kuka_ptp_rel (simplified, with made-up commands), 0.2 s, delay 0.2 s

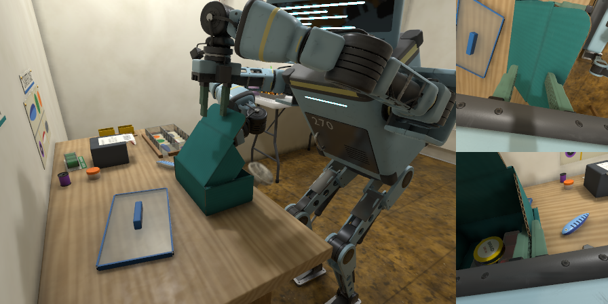R joints 133 30 -114 127 8 -91 110, 585 -101 95, 97 1 -24, 1 -100 1, 2. L joints 146 3 -85 61 100 -102 -31, 592 -1 226, 11 0 -99, -99 0 -11, 44. Torso joints 271. Base. Camera 883 580 390, -46 -80 -39, -87 50 -1

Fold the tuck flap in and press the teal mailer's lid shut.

R: GRIP(0.0)
L: PTP_REL {A1 -1.31, A2 1.43, A3 -0.65, A4 4.24, A5 -0.42, A6 1.56, A7 2.53}
L: GRIP(44.6)
